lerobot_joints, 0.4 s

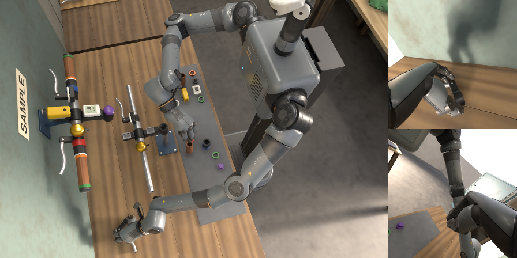R joints 56 36 -49 114 108 -62 -47, 397 126 1180, -10 36 -93, -47 80 36, 0, tips 17 40 123, 24 51 125, 6 50 124, -13 41 61. L joints 40 37 -53 45 51 -21 66, 731 338 875, 22 -46 -86, -84 -54 7, 69, tips 17 -6 124, 28 -91 125, 6 -91 125, -13 -41 62. Torso joints 819. Base. Camera 521 539 2210, -13 -39 -91, -97 25 3
{"right_j1.pos": 56.3, "right_j2.pos": 36.5, "right_j3.pos": -49.5, "right_j4.pos": 113.8, "right_j5.pos": 107.8, "right_j6.pos": -61.9, "right_j7.pos": -47.1, "right_grip.pos": 0, "right_thumb_x.pos": 16.6, "right_thumb_y.pos": 39.7, "right_thumb_z.pos": 123.0, "right_index_x.pos": 23.8, "right_index_y.pos": 51.3, "right_index_z.pos": 124.6, "right_middle_x.pos": 5.6, "right_middle_y.pos": 49.5, "right_middle_z.pos": 124.3, "right_ring_x.pos": -13.3, "right_ring_y.pos": 41.4, "right_ring_z.pos": 60.7, "left_j1.pos": 39.9, "left_j2.pos": 37.1, "left_j3.pos": -53.0, "left_j4.pos": 45.2, "left_j5.pos": 50.8, "left_j6.pos": -20.9, "left_j7.pos": 66.1, "left_grip.pos": 72, "left_thumb_x.pos": 17.0, "left_thumb_y.pos": -5.6, "left_thumb_z.pos": 123.8, "left_index_x.pos": 27.6, "left_index_y.pos": -91.2, "left_index_z.pos": 125.1, "left_middle_x.pos": 5.6, "left_middle_y.pos": -91.5, "left_middle_z.pos": 124.6, "left_ring_x.pos": -13.2, "left_ring_y.pos": -40.6, "left_ring_z.pos": 61.6, "t1.pos": 818.6, "forward.pos": 0.0, "left.pos": 0.0, "turn_left.pos": 0.0}

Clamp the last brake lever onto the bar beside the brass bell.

{"right_j1.pos": 56.3, "right_j2.pos": 36.4, "right_j3.pos": -49.5, "right_j4.pos": 113.7, "right_j5.pos": 107.7, "right_j6.pos": -61.9, "right_j7.pos": -47.1, "right_grip.pos": 0, "right_thumb_x.pos": 17.3, "right_thumb_y.pos": 41.7, "right_thumb_z.pos": 122.5, "right_index_x.pos": 23.8, "right_index_y.pos": 49.9, "right_index_z.pos": 124.6, "right_middle_x.pos": 5.6, "right_middle_y.pos": 49.6, "right_middle_z.pos": 124.0, "right_ring_x.pos": -13.3, "right_ring_y.pos": 41.2, "right_ring_z.pos": 60.5, "left_j1.pos": 40.1, "left_j2.pos": 37.7, "left_j3.pos": -53.7, "left_j4.pos": 45.3, "left_j5.pos": 53.8, "left_j6.pos": -20.5, "left_j7.pos": 63.2, "left_grip.pos": 57, "left_thumb_x.pos": 17.8, "left_thumb_y.pos": -17.4, "left_thumb_z.pos": 123.5, "left_index_x.pos": 27.6, "left_index_y.pos": -85.3, "left_index_z.pos": 125.6, "left_middle_x.pos": 5.6, "left_middle_y.pos": -85.4, "left_middle_z.pos": 124.5, "left_ring_x.pos": -13.3, "left_ring_y.pos": -40.6, "left_ring_z.pos": 58.0, "t1.pos": 818.5, "forward.pos": 0.0, "left.pos": 0.0, "turn_left.pos": 0.0}
